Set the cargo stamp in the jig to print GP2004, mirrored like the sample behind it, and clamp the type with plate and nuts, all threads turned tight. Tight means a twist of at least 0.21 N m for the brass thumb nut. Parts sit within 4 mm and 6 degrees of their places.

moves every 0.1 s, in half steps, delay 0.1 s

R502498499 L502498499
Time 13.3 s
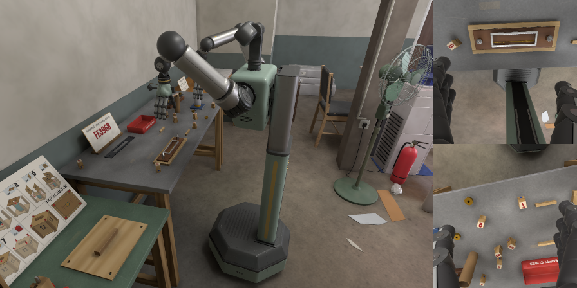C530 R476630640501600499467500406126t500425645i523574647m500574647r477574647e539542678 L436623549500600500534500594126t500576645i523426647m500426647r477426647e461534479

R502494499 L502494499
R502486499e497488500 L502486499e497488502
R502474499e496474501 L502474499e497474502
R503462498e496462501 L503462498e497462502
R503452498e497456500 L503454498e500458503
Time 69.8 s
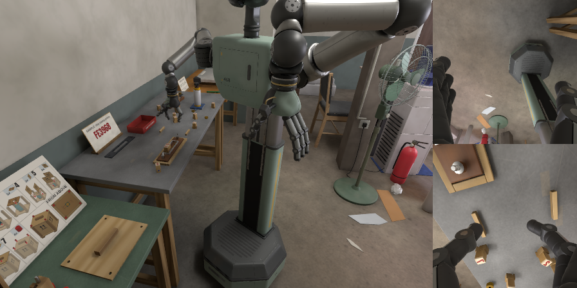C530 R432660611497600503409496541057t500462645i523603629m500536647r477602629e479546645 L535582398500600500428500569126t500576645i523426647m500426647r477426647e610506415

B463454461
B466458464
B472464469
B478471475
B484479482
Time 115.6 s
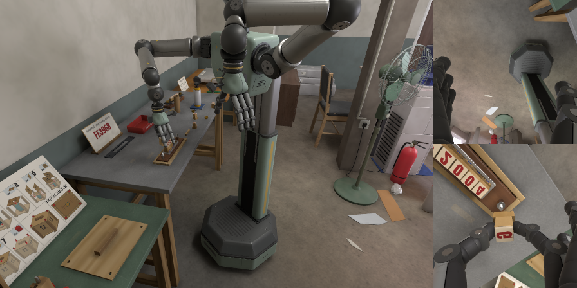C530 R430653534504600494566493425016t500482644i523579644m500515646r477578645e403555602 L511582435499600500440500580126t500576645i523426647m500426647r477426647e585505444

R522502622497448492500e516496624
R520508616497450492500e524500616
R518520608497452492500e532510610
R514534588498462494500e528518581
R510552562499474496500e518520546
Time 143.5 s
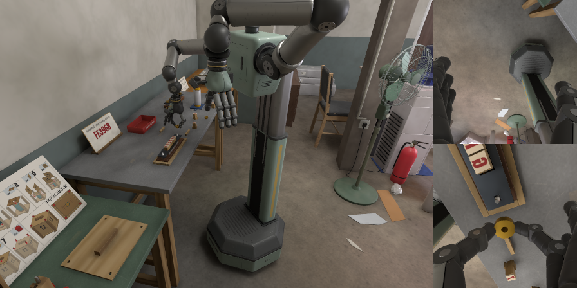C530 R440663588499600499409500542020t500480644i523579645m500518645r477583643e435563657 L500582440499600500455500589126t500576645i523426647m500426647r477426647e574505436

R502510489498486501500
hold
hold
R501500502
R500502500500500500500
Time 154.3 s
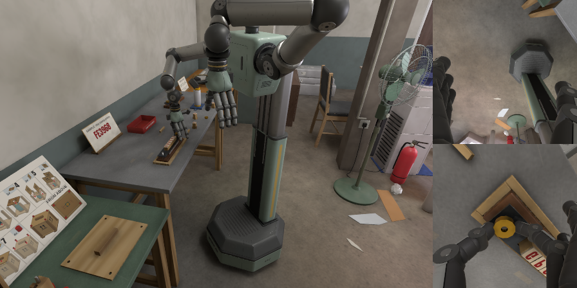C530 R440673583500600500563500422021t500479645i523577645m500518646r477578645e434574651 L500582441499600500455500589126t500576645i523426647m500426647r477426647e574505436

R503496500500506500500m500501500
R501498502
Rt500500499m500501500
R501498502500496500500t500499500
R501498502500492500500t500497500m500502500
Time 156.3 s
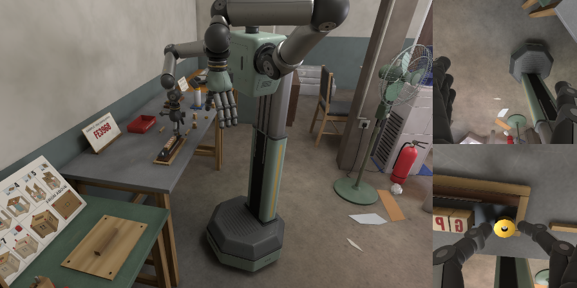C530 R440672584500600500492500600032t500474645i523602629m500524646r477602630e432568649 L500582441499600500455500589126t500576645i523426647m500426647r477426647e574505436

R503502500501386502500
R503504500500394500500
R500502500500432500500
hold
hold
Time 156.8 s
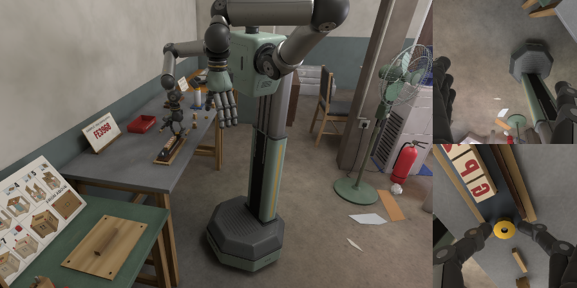C530 R440673583500600500415500553032t500474645i523602629m500524646r477602630e431566648 L500582440499600500455500589126t500576645i523426647m500426647r477426647e574505436

hold
R502498503500502500500t500503500m500497500
R502500503500506500500t500505500m500496500
R504500502500508500500m500496500
R503498500500508500500t500505500m500496500
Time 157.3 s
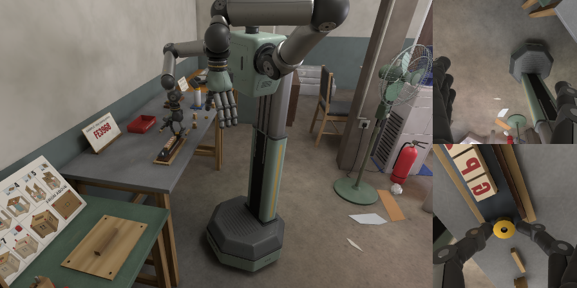C530 R440673584500600500416500554027t500477645i523602629m500521646r477602630e431567648 L500582441499600500455500589126t500576645i523426647m500426647r477426647e574505436

R501498502500508500500t500507498i500499501m500490497r500499501
R501500502500518500500t500516493i500496503m500475489r500495504
R501500502500554500500t500523489i500493506m500466482r500494505e499500498
R501498502500592500500t500520491i500493505m500470485r500494505
R501498502498610501500t500520492i500494505m500470486r500494505
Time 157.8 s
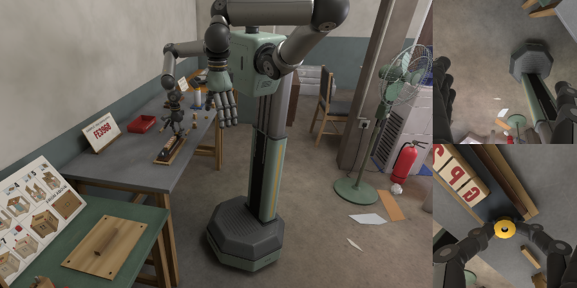C530 R440673584500600500436500577022t500480644i523598633m500519646r477598633e431567648 L500582441499600500455500589126t500576645i523426647m500426647r477426647e574505436

R501498502498614501500i500494505r500494505
R501498502500612500500i500493504m500471486r500493505e500504500
R501498502500612500500t500519492i500494504m500472487
R501498502500612500500i500495503
R501498502498614501500t500519493i500493504m500473488r500497502
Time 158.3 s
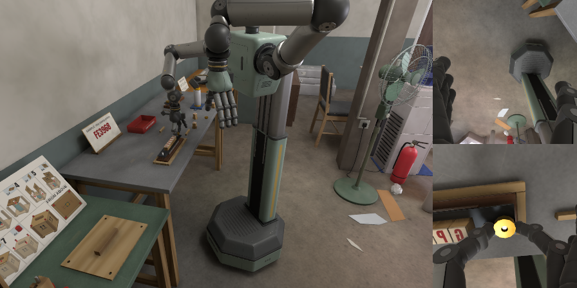C530 R440673584500600500536500593021t500479644i523589640m500518646r477589640e432569649 L500582440499600500455500589126t500576645i523426647m500426647r477426647e574505436

R501498502498612501500t500518493i500495503r500496502
R502498503500612500500i500496502m500474488e500504497
R501498502500612500500i500497501
R503498500500612500500m500474489r500497502
R503498500500612500500i500497501r500496502
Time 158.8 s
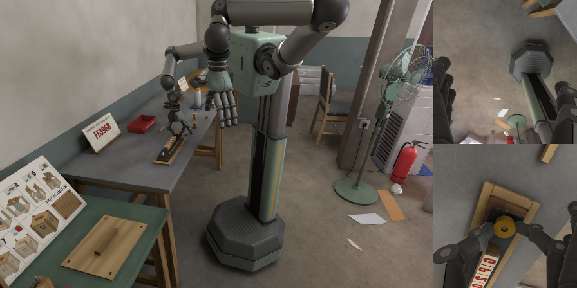C530 R440673583500600500599500514022t500479644i523582643m500518646r477585642e433571650 L500582440499600500455500589126t500576645i523426647m500426647r477426647e574505436

R503498500500614500500t500518493i500496502m500475489e500506497
R503498500498614501500
R503498500498604501500
R503498500500566500500t500517493r500498501
hold
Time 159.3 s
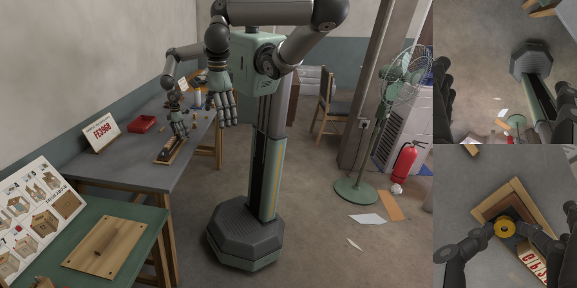C530 R440673583500600500566500425022t500479644i523578645m500518646r477581644e434574651 L500582441499600500455500589126t500576645i523426647m500426647r477426647e574505436

Rt500514495m500479492r500498501
Rt500516494m500477490
Rt500513495m500481493
R504498502498502501500t500505499m500493498
R504498502500504503500t500499500m500501500r500501500
R504498502501506502500
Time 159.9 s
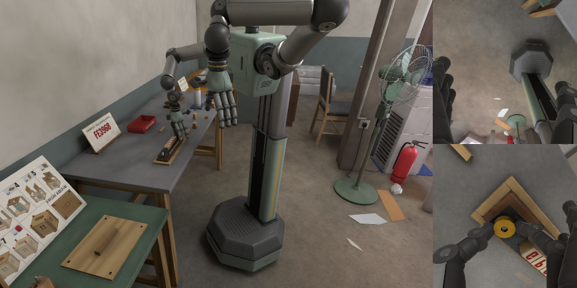C530 R440673583500600500562500421023t500478645i523577645m500519646r477579645e434574651 L500582441499600500455500589126t500576645i523426647m500426647r477426647e574505436

Rt500499500
Rm500500499
R501498502500498500500t500498500m500502500
R501498502500492500500t500498499
R501496502500480500500
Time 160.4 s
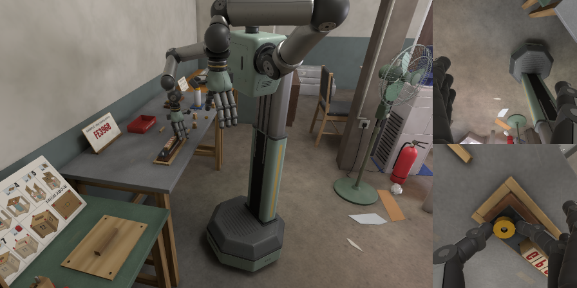C530 R440673584500600500561501421028t500476645i523577645m500521646r477580645e434574651 L500582441499600500455500589126t500576645i523426647m500426647r477426647e574505436

R501496502500442500500i500506497r500505497
R501494502500406500500t500499500i500514492m500502500r500510494e495486496
R501496502500390500500i500519488r500511493
R501498502500386500500i500518488r500515490
R504500502502386499500i500513491
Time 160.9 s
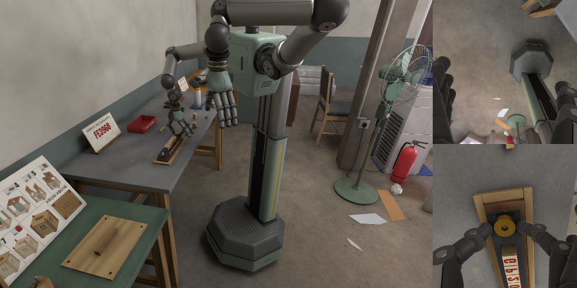C530 R440672584500600500598500482031t500475644i523591637m500523646r477589639e433572651 L500582441499600500455500589126t500576645i523426647m500426647r477426647e574505436

R501498502501386502500r500510492
R501498502501386502500i500504497r500506495e494488492
R501498502502386499500
R501498502502384499500r500504496
R501500502500386500500r500502498
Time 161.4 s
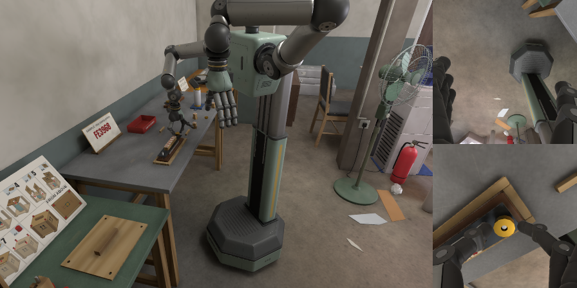C530 R440672584500600500563500578032t500474644i523602630m500524646r477601631e432570650 L500582441499600500455500589126t500576645i523426647m500426647r477426647e574505436

R501500502500386500500
R501498502500386500500r500503497e495488494
R501498502500386500500
R501498502503386500500
R501502502503386500500
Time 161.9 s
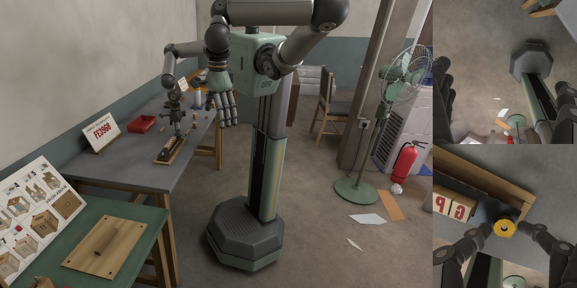C530 R440672584500600500461500592032t500474644i523602630m500524646r477600631e432568649 L500582441499600500455500589126t500576645i523426647m500426647r477426647e574506436

R502504499500392500500e496492491
R502502499500434500500
R501500502
hold
hold
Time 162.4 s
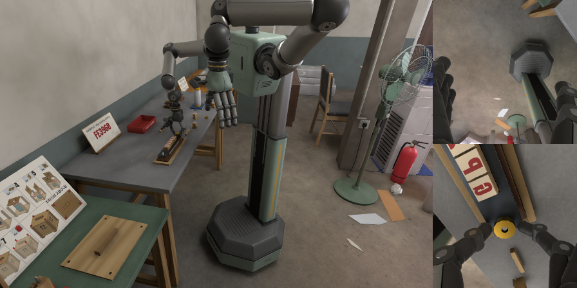C530 R440673584499600500414499552032t500474644i523602630m500524646r477600631e431566648 L500582440499600500455500589126t500576645i523426647m500426647r477426647e574505436

R501498502499504498500t500501500m500499500r500502498
R501498502499506498500t500504500m500496500
R501500502500506500500
R503500500500506500500m500496501
R503498500500510500500t500501501m500496501r500503497
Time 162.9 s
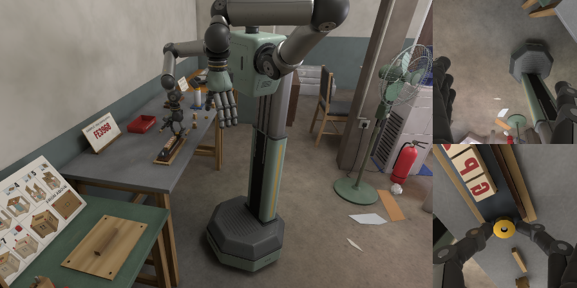C530 R440673584500600500417500555026t500477644i523602630m500521646r477599632e431566648 L500582441499600500455500589126t500576645i523426647m500426647r477426647e574505436

R501498502500520500500t500507498i500499500m500489496r500502498
R501498502500554500500t500517493i500497503m500473487r500499500
R501500502498592501500t500524489i500494505m500466480r500496503
R503500500498608501500t500521491i500493505m500471485r500495504
R503498500500612500500i500493505m500471486r500496503e499502498
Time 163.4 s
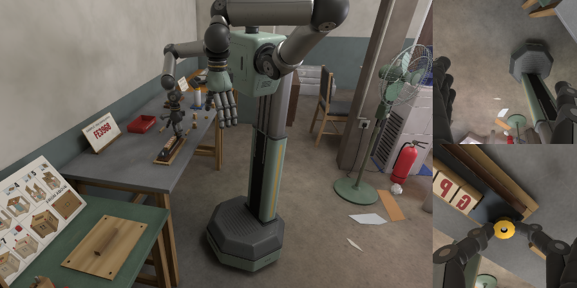C530 R440673584500600500455500589021t500479644i523597634m500517645r477594636e431568649 L500582441499600500455500589126t500576645i523426647m500426647r477426647e574505436

R501498502500612500500i500493505r500497502
R501498502500614500500i500493504
R503498500498614501500t500520492i500493504r500499501
R503498500498612501500i500494504
R501498502500612500500i500493504m500472486
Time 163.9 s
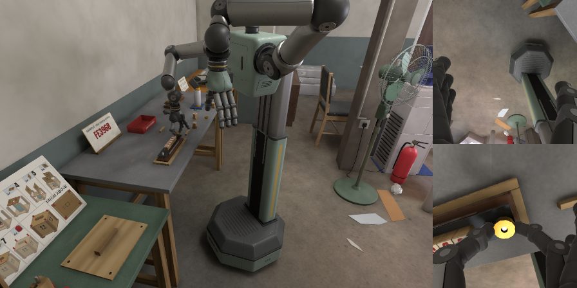C530 R440673584500600500555500583021t500479644i523586641m500518646r477588641e432570650 L500582440499600500455500589126t500576645i523426647m500426647r477426647e574505436

R501498502500614500500m500472487e499504496
R502498499500614500500i500498501
R500498500498610501500i500498500
R501498502498610501500
R501498502500614500500t500518493i500498501m500472487
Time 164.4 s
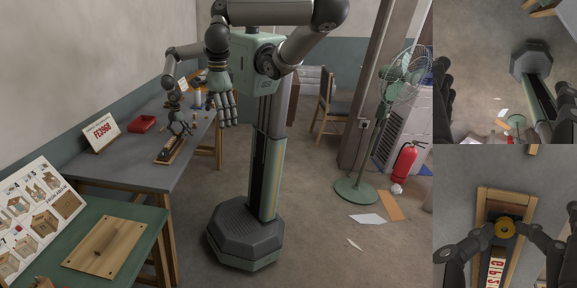C530 R440673584500600500600500493021t500480644i523581644m500518646r477589640e433572650 L500582440499600500455500589126t500576645i523426647m500426647r477426647e574505436

R500498500500614500500i500498501m500473487e499504496
R500498500498606501500m500473488
R500498500498566501500i500498501
R503498500500522500500m500474488
hold
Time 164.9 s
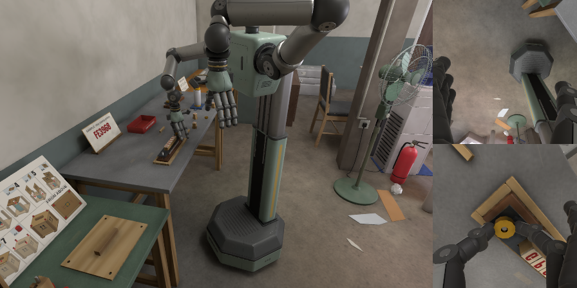C530 R440673584500600500562500422021t500479644i523578645m500518646r477589640e434574651 L500582441499600500455500589126t500576645i523426647m500426647r477426647e574505436

hold
R501498502500502500500t500513495m500480492
R501498502501504502500t500505499m500493498
R501498502501504502500t500499500m500500501
R500498500500504500500m500501500
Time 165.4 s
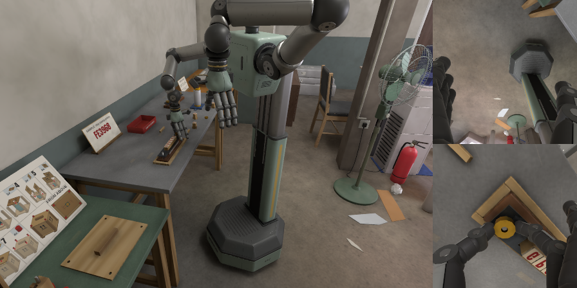C530 R440673583500600500561500420023t500479644i523578645m500519646r477589640e434574651 L500582441499600500455500589126t500576645i523426647m500426647r477426647e574505436

R500498500500502500500t500499500
R501500502500496500500m500500499
R503498500500490500500t500498499m500502499
R503496500500480500500
R503496500500444500500t500498500
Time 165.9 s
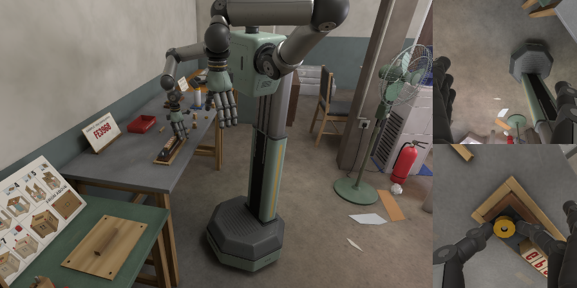C530 R440673583500600500564500423027t500476644i523578645m500521646r477589640e434574650 L500582441499600500455500589126t500576645i523426647m500426647r477426647e574505436

R502496503500406500500t500499500
R502496503500388500500e496488498
R502498503500386500500i500510495m500501500r500506496
R501498502500384500500i500515491m500502501r500509493
R502498503502386499500t500499501i500516491r500510492
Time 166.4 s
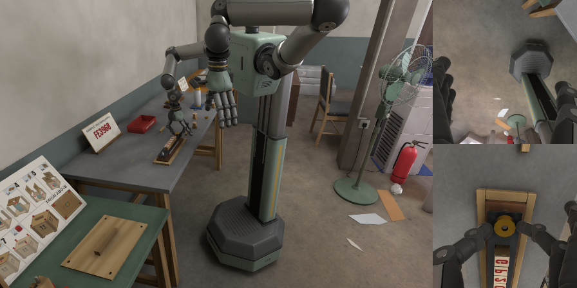C530 R440672584500600500600500504030t500475644i523582643m500522646r477591639e433572650 L500582441499600500455500589126t500576645i523426647m500426647r477426647e574505436

R501498502501386502500i500513491e494488492
R501500502500386500500i500511492r500506495
R501498502502386499500r500504496
R501498502500384500500i500504497
R501498502500386500500i500504496
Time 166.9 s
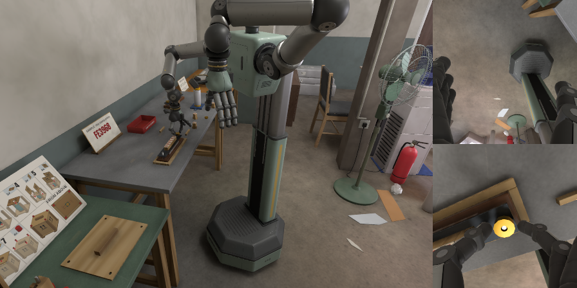C530 R440672584500600500544500590032t500474645i523599632m500524647r477601630e432570650 L500582441499600500455500589126t500576645i523426647m500426647r477426647e574505436

R502500503500386500500e495488494
R501500502500386500500
R500498500500386500500r500501500
R503500500503386500500
R503504500503394500500
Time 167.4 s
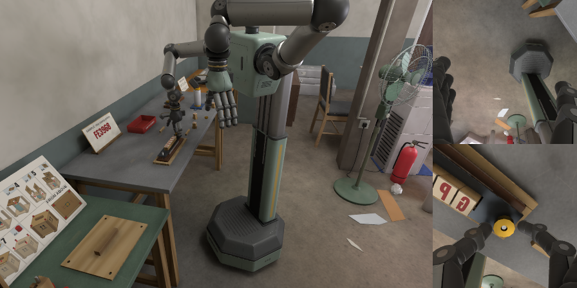C530 R440672584500600500442500581032t500474645i523602629m500524647r477603629e431567649 L500582441499600500455500589126t500576645i523426647m500426647r477426647e574506436

R500504500500434500500
R501500502500476500500
R502498503500496500500
hold
hold
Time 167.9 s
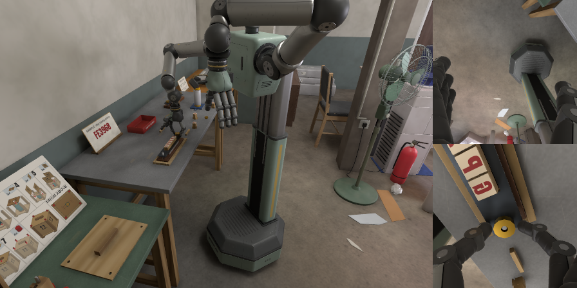C530 R440673584500600501414499551032t500474645i523602629m500524647r477603629e431567648 L500582441499600500455500589126t500576645i523426647m500426647r477426647e574505436

R502500499499504498500t500502500m500498500
R502500499497506500500t500505500m500495500
R500500500498506501500t500505500
R501498502500508500500t500505500m500495500
R501498502500510500500t500507497i500499502m500489496r500499501e497494492
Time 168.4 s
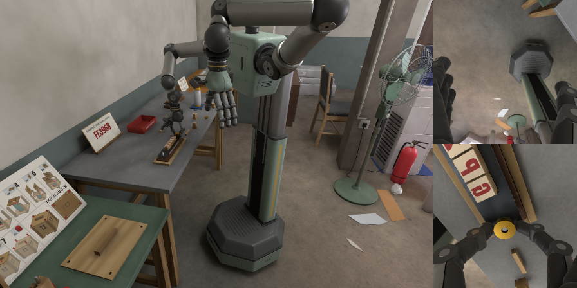C530 R440673584500600500416500555026t500477645i523602629m500521647r477603629e431567649 L500582441499600500455500589126t500576645i523426647m500426647r477426647e574506436

R501498502500518500500t500516494i500496504m500476490r500496503
R501498502500554500500t500521491i500494505m500470485r500493506
R501498502500592500500t500518492i500493506m500473487r500493505
R503498500498608501500t500519493i500492506m500473488r500494505
R503498500498612501500t500518493i500494504m500474489r500494505
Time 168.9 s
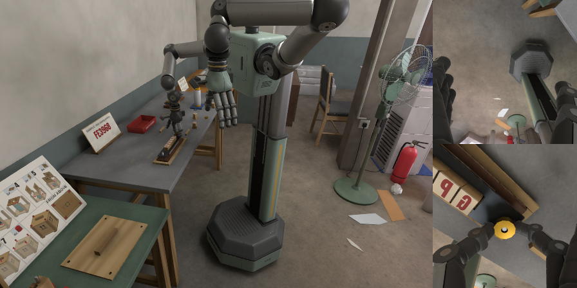C530 R440673584500600500454500589022t500479644i523595636m500518646r477596635e431568649 L500582440499600500455500589126t500576645i523426647m500426647r477426647e574505436

R503498500500614500500m500475489r500493504e500506500
R503498500500614500500t500517494i500495503
R503498500500612500500i500494504
R503498500498614501500t500516494i500494504m500476490
R503498500498614501500e501504502
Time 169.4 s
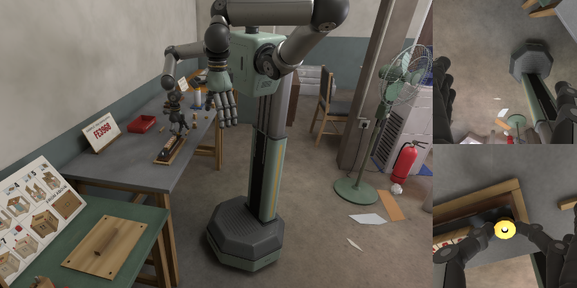C530 R440673584500600500555500583022t500479644i523587641m500519646r477585643e432571649 L500582440499600500455500589126t500576645i523426647m500426647r477426647e574505436

R503498500497612500500i500499501m500477490
R502498499499612498500t500515494
R500498500500614500500i500502499
R500498500500612500500i500504498m500478491
R500498500498612501500e500502497
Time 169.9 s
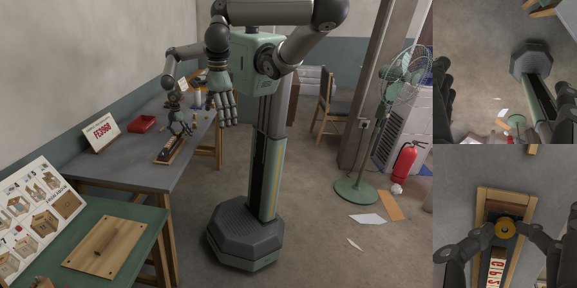C530 R440673584500600500600500492022t500479644i523586642m500519646r477584643e433573650 L500582441499600500455500589126t500576645i523426647m500426647r477426647e574505436

R500498500498614501500
R500498500500606500500
R500498500500564500500
R502498499500524500500
hold
